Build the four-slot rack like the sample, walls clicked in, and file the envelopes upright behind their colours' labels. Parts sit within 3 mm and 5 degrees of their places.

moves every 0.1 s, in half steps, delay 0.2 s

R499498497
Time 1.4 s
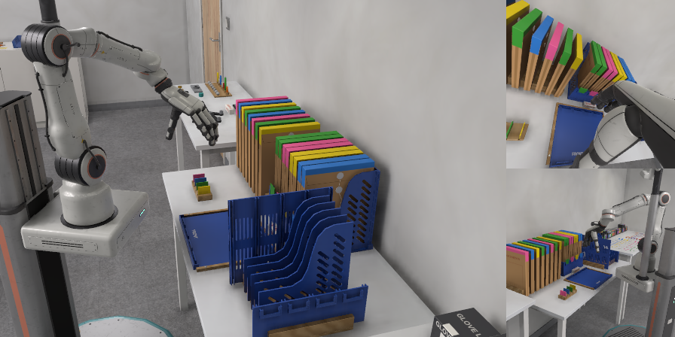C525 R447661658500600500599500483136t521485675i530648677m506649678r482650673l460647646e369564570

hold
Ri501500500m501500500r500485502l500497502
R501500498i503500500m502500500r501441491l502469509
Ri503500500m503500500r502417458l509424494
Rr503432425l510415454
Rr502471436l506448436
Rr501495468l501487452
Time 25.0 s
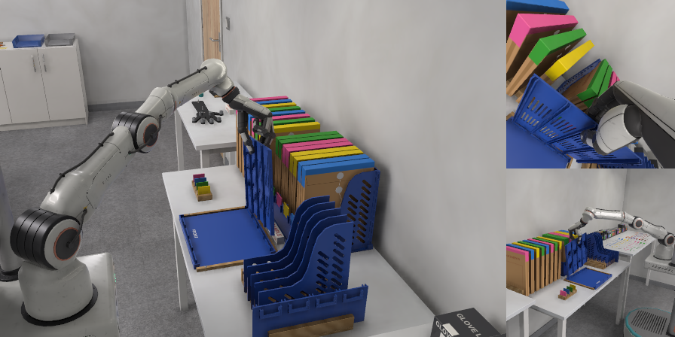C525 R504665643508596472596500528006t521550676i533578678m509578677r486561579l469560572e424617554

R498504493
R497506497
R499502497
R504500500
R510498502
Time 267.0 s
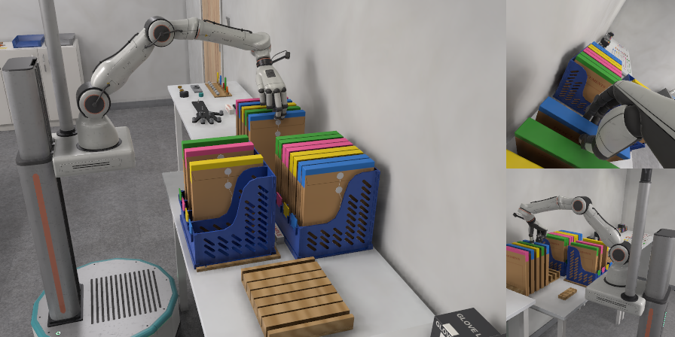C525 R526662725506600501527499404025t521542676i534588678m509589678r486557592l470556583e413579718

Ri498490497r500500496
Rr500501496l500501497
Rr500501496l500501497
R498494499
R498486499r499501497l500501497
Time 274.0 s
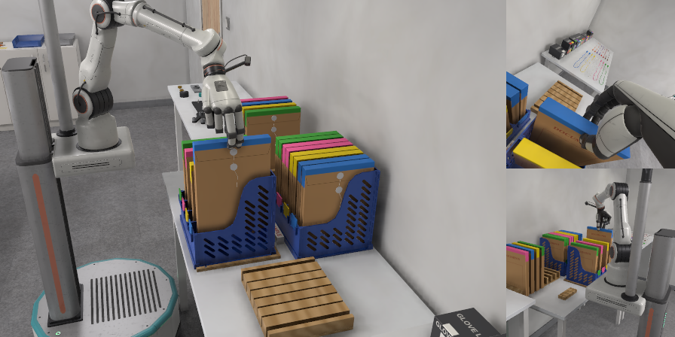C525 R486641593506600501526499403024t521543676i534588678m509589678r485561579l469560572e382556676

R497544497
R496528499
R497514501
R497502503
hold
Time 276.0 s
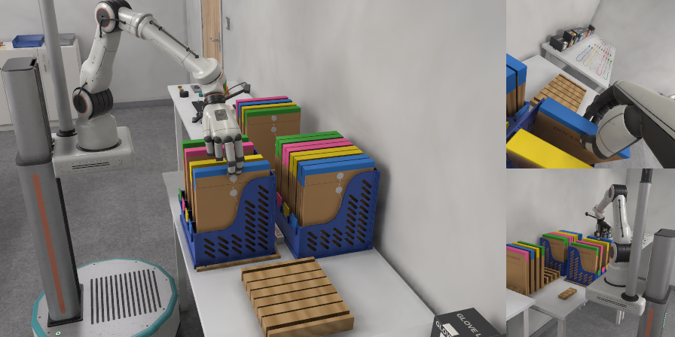C525 R486660591506600501525499403024t521543676i534588678m509589678r485561579l469560572e386559672

R497500501
R497500501
R497500501
R497502503t501516496i499492498m500493498
Rt500505499i500497499m500498499
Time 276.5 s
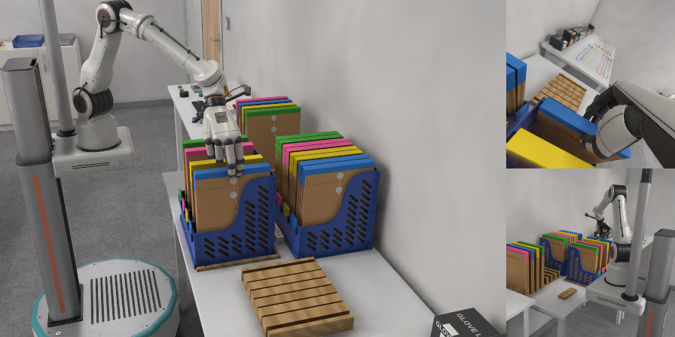C525 R486661591506600501525499403024t521543676i534588678m509589678r485561579l469560572e387559672

R497496503t500499500i500501500m500501500
Rt500499500i500501500m500501500
Rt500498500i500502500m500502500
Rt500498500i500502500m500502500
Rt500497500i500504500m500503500
Rm500503500r500499502l500499502
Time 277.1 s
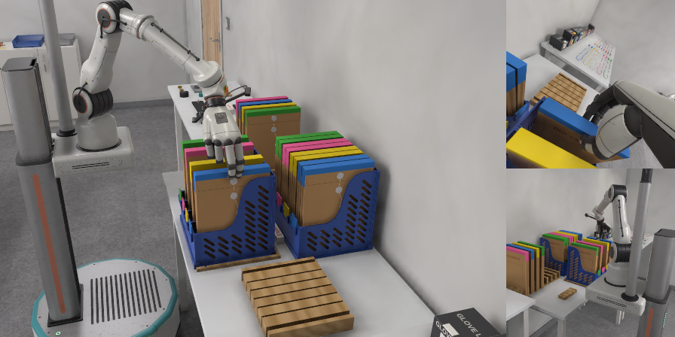C525 R486662591506600501525499403030t520540677i534591678m509591678r485561579l469560572e387559672

Rt501499500i500503500r501495505l501496504
Rr500499507l500498506
Rr500499505l502497506
Rr499502506l501499507
Rr500501505l501499506
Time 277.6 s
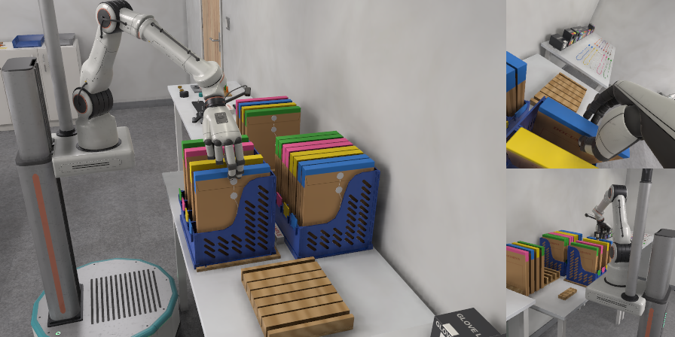C525 R486662591506600501525499403035t521538677i534595678m509595678r486559585l469557577e387559672

Rr500500503l501500503
Rr500499502l501500502
R497496501
R497482501r500499502
R497466501
R499452504r500499501
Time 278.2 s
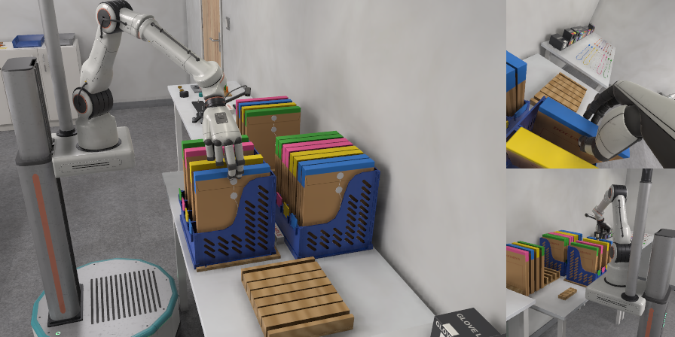C525 R486662591506600501525499403036t521538677i534595678m509595678r486559592l470555584e387559672

R500446511r500499501
R506454534
R516468560
R525478580501500503500
R530482595500500504500
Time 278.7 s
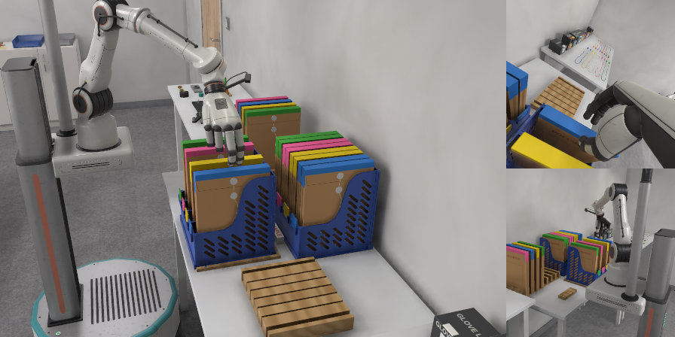C525 R487650594506600501525499403036t521538677i534595678m509595678r486557594l470555585e383557675

R532486602
R531490604501500503500
R530494601
R531496604503498503500
R531496604
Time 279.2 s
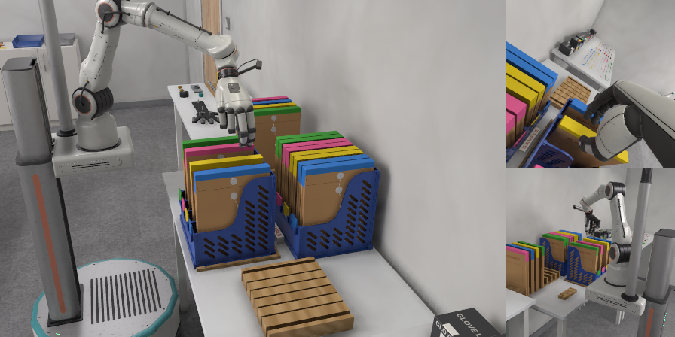C525 R495646620504600500525499403036t521538677i534595678m509595678r486557594l470555585e384556683

R531496604501500503500
R529498603501500503500
R527498604
R527498604503498503500
R527496604
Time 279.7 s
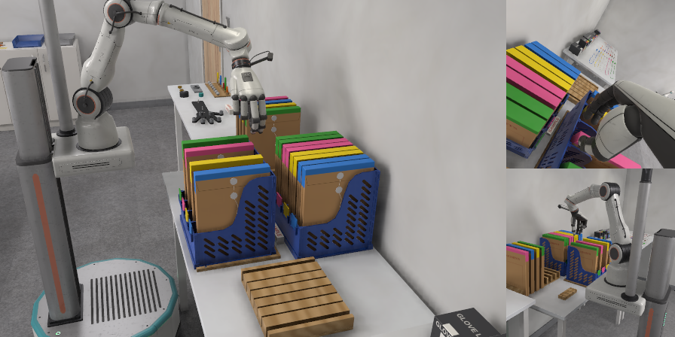C525 R504645648502600500525499403036t521538677i534595678m509595678r486557594l470555585e389557690

R526498602
R524498601
R523498603
R524500605502498501500
R521500602
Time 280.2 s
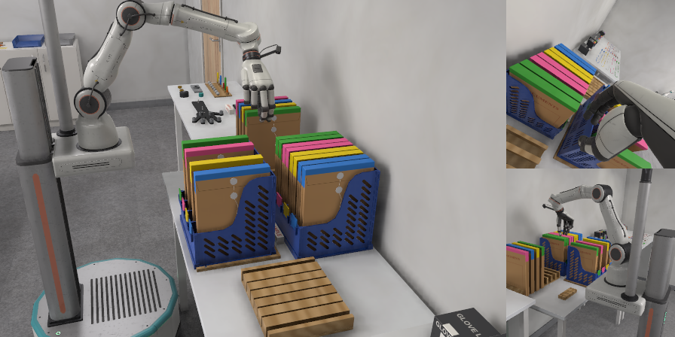C525 R512645677501600500525500403036t521538677i534595678m509595678r486557594l470555585e396561698

R521500602
R519502601
R520504604500498500500
R520506604
R517508601
